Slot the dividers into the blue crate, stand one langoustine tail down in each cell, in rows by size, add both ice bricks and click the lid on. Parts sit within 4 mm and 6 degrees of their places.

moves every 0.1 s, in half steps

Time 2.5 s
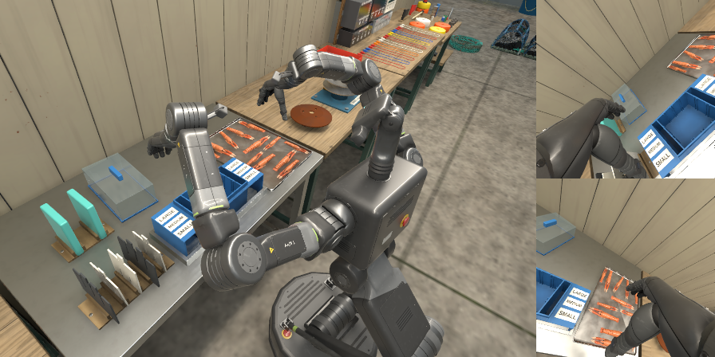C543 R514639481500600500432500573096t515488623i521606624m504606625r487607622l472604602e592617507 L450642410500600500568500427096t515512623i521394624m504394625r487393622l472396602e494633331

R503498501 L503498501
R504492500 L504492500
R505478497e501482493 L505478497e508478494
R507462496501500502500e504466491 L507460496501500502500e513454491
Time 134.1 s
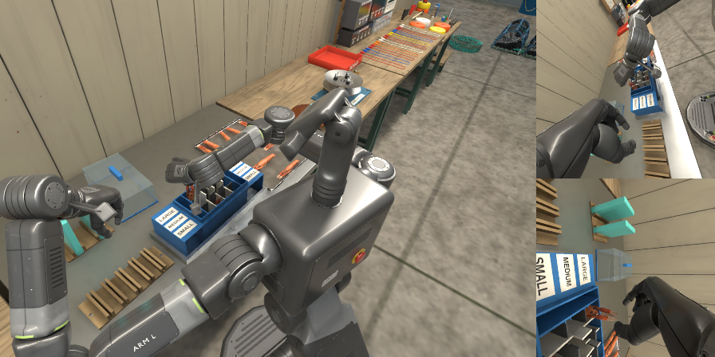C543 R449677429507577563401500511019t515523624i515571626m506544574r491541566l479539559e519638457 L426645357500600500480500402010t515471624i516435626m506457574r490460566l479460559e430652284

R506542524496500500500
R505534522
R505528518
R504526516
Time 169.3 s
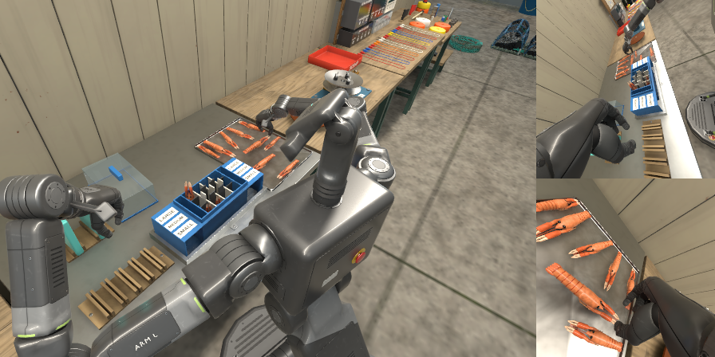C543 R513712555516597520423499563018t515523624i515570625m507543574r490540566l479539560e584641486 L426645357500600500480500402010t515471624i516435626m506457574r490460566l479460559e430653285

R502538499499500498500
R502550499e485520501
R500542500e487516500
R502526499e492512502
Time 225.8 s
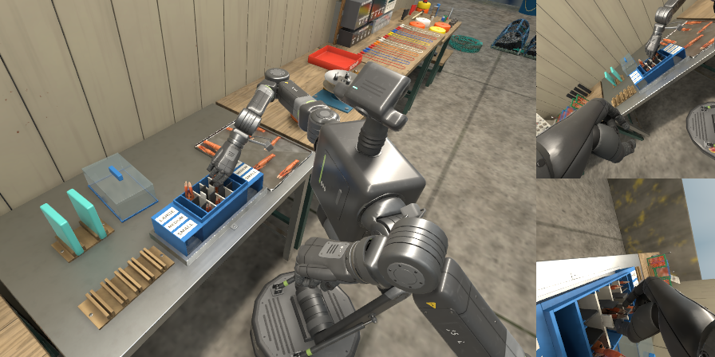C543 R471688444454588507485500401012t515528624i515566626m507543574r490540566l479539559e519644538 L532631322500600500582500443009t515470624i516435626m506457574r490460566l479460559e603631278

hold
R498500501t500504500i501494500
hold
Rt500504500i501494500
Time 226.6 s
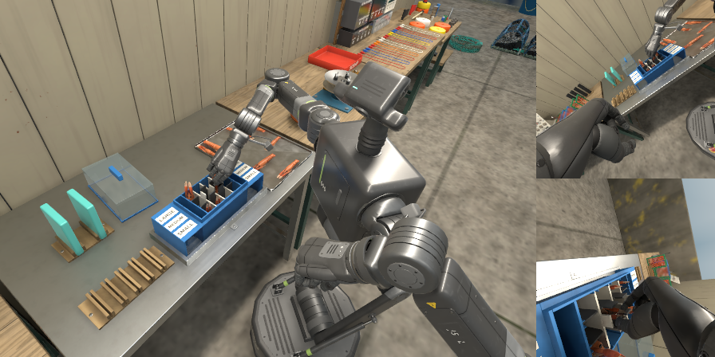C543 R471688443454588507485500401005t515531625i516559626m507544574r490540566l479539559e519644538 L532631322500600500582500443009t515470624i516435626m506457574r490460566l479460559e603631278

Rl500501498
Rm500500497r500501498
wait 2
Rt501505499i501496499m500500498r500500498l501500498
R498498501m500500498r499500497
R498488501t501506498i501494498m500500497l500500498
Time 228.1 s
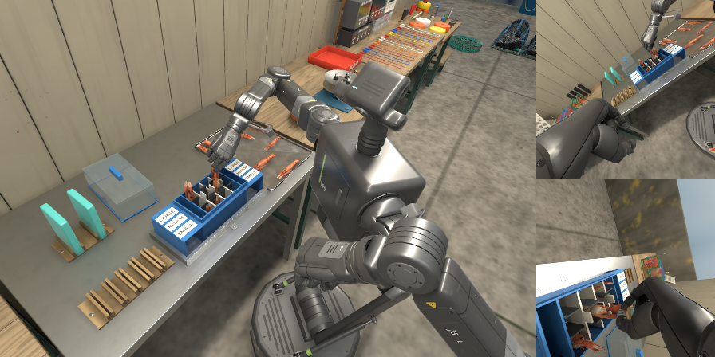C543 R471672444453588506485499401004t515532624i516559625m507544567r490542559l479541554e519641538 L532631322500600500582500443009t515470624i516435626m506457574r490460566l479460559e603631278

R497418499
R498414501
R498418501
R498428501
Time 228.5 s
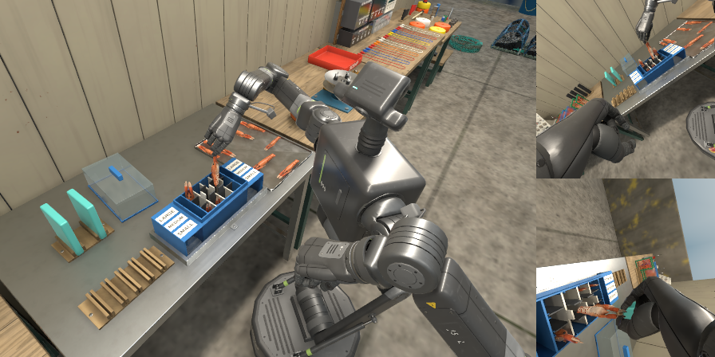C543 R471655444453588506485499401004t515532624i516559625m507544567r490542559l479541554e515638536 L532631322500600500582500443009t515470624i516435626m506457574r490460566l479460559e603631278

R497446499
R497470499
hold
hold
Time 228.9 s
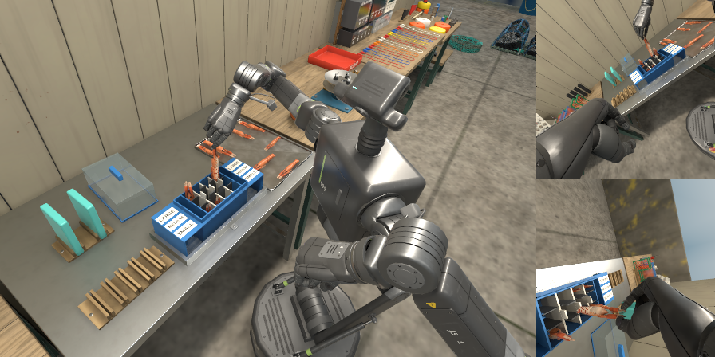C543 R471650444453588506485499401004t515532624i516559625m507544567r490542559l479541554e513636534 L532631322500600500582500443009t515470624i516435626m506457574r490460566l479460559e603631278

hold
hold
hold
R498502501
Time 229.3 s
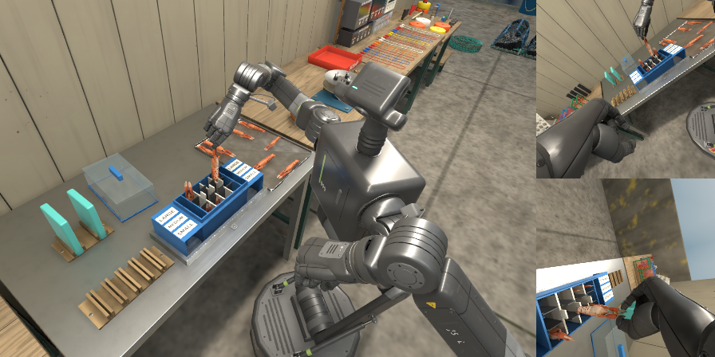C543 R471650444453588507485499401004t515532624i516559625m507544567r490542559l479541554e513636534 L532631322500600500582500443009t515470624i516435626m506457574r490460566l479460559e603631278

hold
hold
hold
R498524501502500499500
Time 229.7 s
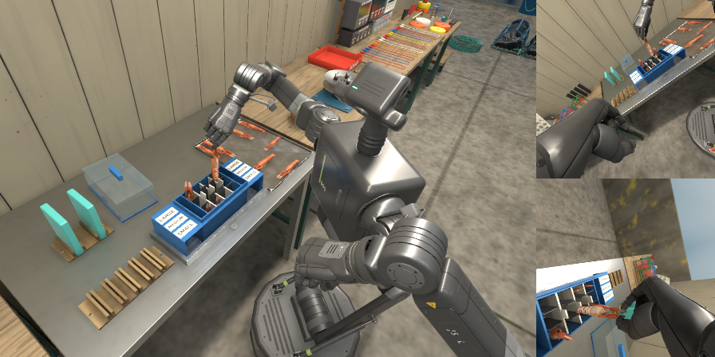C543 R471650444453588507485499401004t515532624i516559625m507544567r490542559l479541554e513636534 L532631322500600500582500443009t515470624i516435626m506457574r490460566l479460559e603631278

R498548501
R500570500t502506498m500500499l500500499
R500580500
R498586501
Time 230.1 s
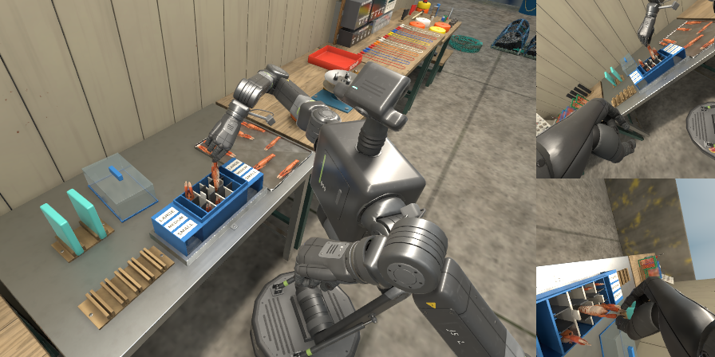C543 R471666444454588507485500401004t516532624i516559625m507544566r490542559l478541553e516639536 L532631322500600500582500443009t515470624i516435626m506457574r490460566l479460559e603631278

R498586501
R498582501
R500578500
R500564500
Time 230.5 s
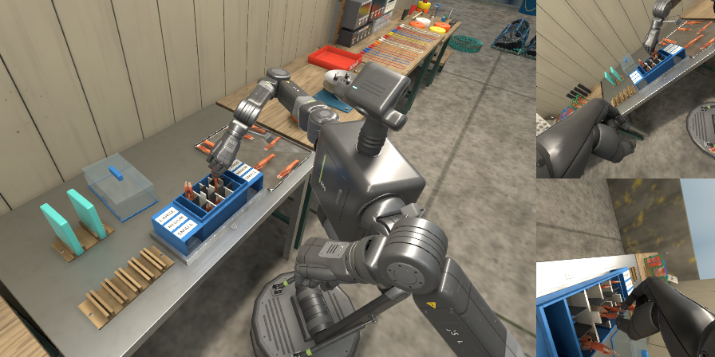C543 R471680444454588507485500401004t516532624i516559625m507544566r490542559l478541553e519643538 L532631322500600500582500443009t515470624i516435626m506457574r490460566l479460559e603631278

R500550500
R497526499t499506499
hold
hold
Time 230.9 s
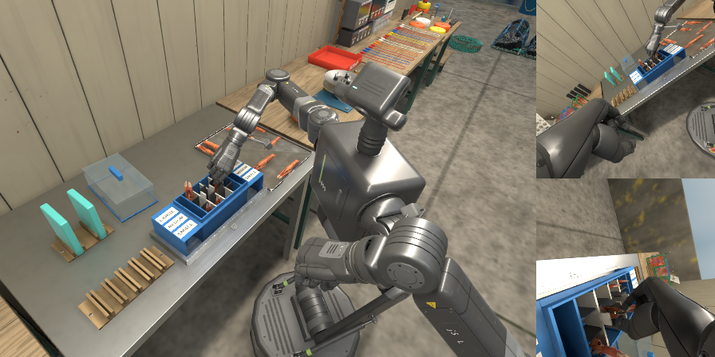C543 R471687444454588507485500401004t515532624i516559625m507544566r490542559l478541553e520644538 L532631322500600500582500443009t515470624i516435626m506457574r490460566l479460559e603631278

R498500501
hold
hold
R497500499
R497502499
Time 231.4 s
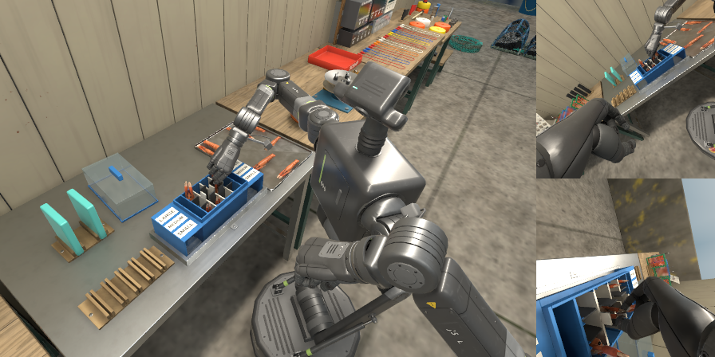C543 R471687444454588507485500401004t515532624i516559625m507544566r490542559l478541553e520644538 L532631322500600500582500443009t515470624i516435626m506457574r490460566l479460559e603631278

R497504499
R497504499
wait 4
R498502501
hold
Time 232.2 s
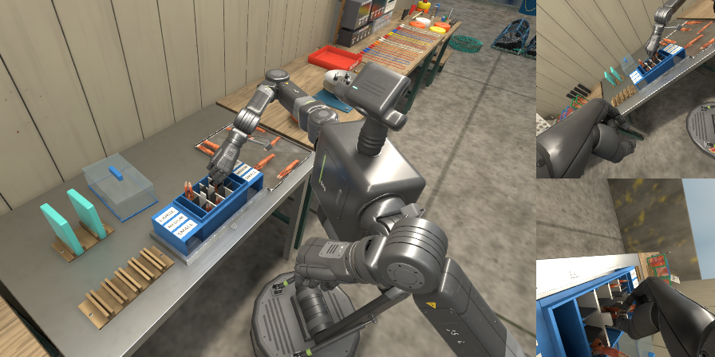C543 R471688444454588507485500401004t515532624i516559625m507544566r490542559l478541553e519644538 L532631322500600500582500443009t515470624i516435626m506457574r490460566l479460559e603631278

hold
hold
Rt500496500i500499500l501500500
Ri500499500
Rt501496500i500499500
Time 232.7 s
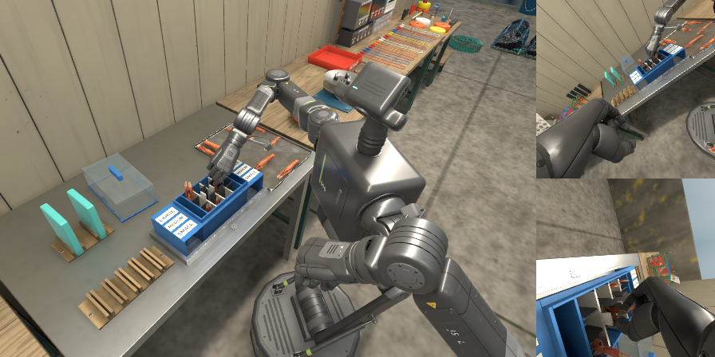C543 R471688444454588507485500401008t514528625i516559625m507544566r490542559l479541553e520644538 L532631322500600500582500443009t515470624i516435626m506457574r490460566l479460559e603631278

Rt501495501i500501500
Rt501494501
Rt499495500i500501500
hold
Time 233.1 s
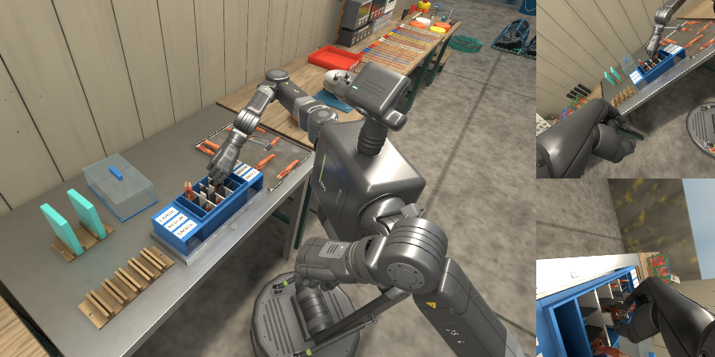C543 R471688444454588507485500401014t515522625i516559625m507544566r490542559l479541553e520644538 L532631322500600500582500443009t515470624i516435626m506457574r490460566l479460559e603631278

Rt498498500
Rt499498500
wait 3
R499500498
R498498496
R498498496
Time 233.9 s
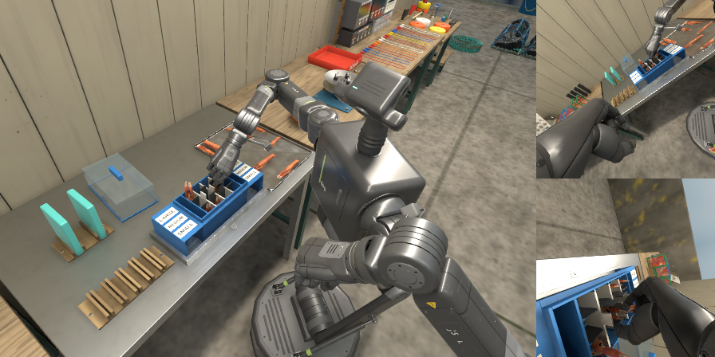C543 R471688444454588507485500401016t514521625i516559625m507544566r490542559l479541553e519645538 L532631322500600500582500443009t515470624i516435626m506457574r490460566l479460559e603631278

R498498496
R498500496
R497500495e492492497
hold
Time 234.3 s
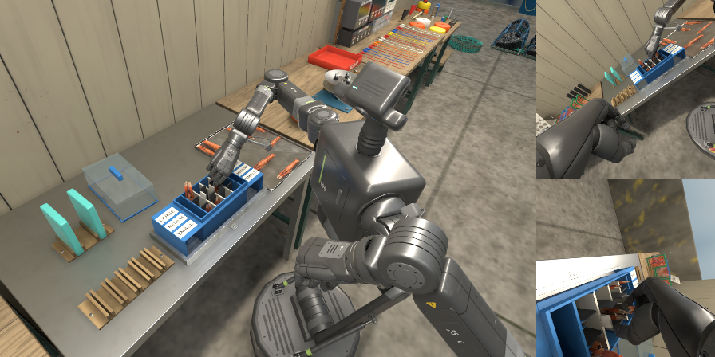C543 R471688443454588507485500401016t514521625i516559625m507544566r490542559l479541553e518644537 L532631322500600500582500443009t515470624i516435626m506457574r490460566l479460559e603631278

R495498496
R498498496
R499494498
R500480500
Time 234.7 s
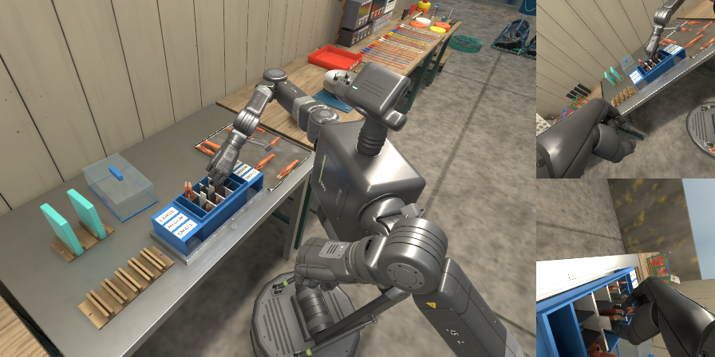C543 R470688442454588507485500401016t514521625i516559625m507544566r490542559l479541553e517644537 L532631322500600500582500443009t515470624i516435626m506457574r490460566l479460559e603631278

R501464502
R505446504
R509434504
R512428505
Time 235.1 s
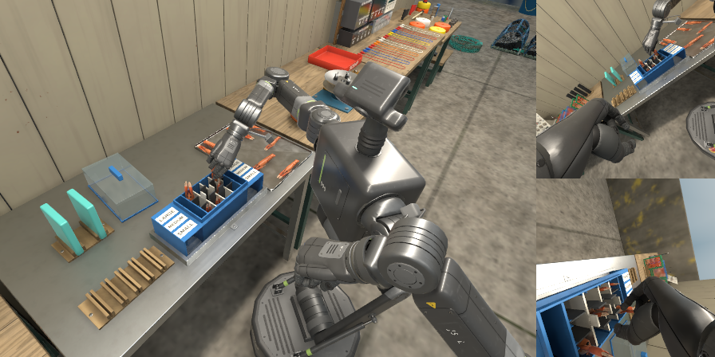C543 R472678443454588507485500401016t514521625i516559625m507544566r490542559l479541553e518642537 L532631322500600500582500443009t515470624i516435626m506457574r490460566l479460559e603631278

R509432504
R507444505
R505458502
R503476501
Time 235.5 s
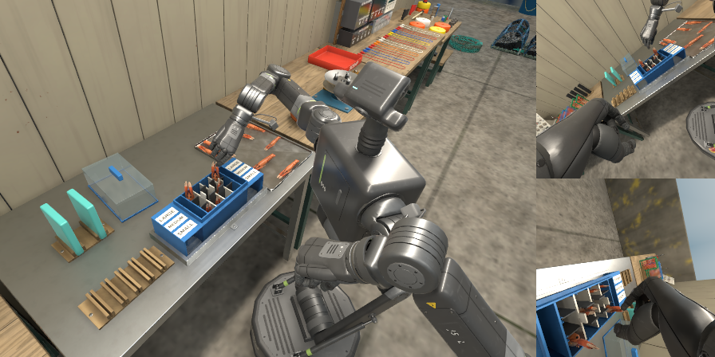C543 R474666444454588507485500401016t514521625i516559625m507544566r490542559l479541553e518639537 L532631322500600500582500443009t515470624i516435626m506457574r490460566l479460559e603631278

hold
hold
hold
R497518499498500492500t501507499i499506500m499500505r500499506l500499504
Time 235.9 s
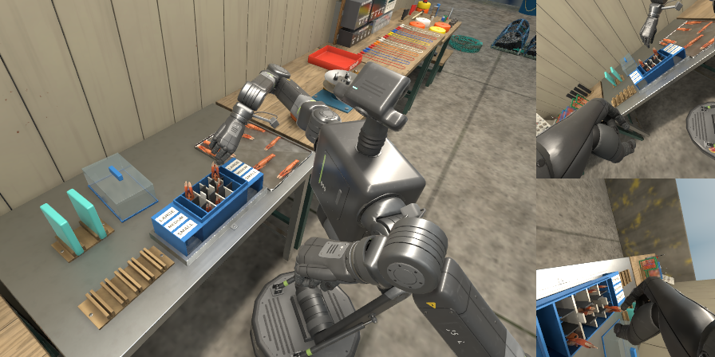C543 R474665444454588507485500401016t514521625i516559625m507544566r490542559l479541553e517639537 L532631322500600500582500443009t515470624i516435626m506457574r490460566l479460559e603631278

R499536498496502484500
R499554498495502478500
R499560498496500475500m500500502r500500502l500500502
R497558499495500478500i500501500m500500502l500500502
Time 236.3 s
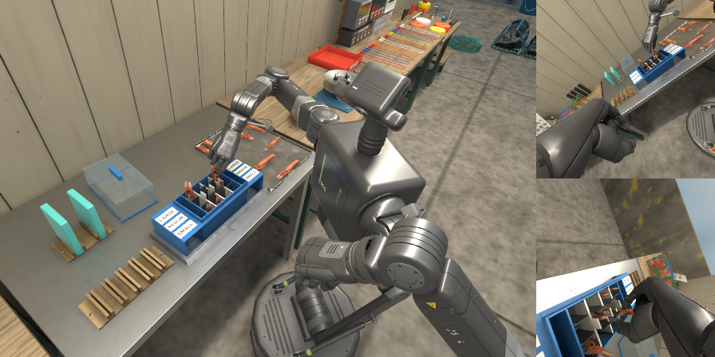C543 R475676443468595505484500401012t515527624i515565625m506544572r490541565l478540558e517641537 L532631322500600500582500443009t515470624i516435626m506457574r490460566l479460559e603631278

R497552499496500484500m500500502r500499501
R496544500500500491500m500500502
R494536501500500496500l501499501
R494530501m500500501
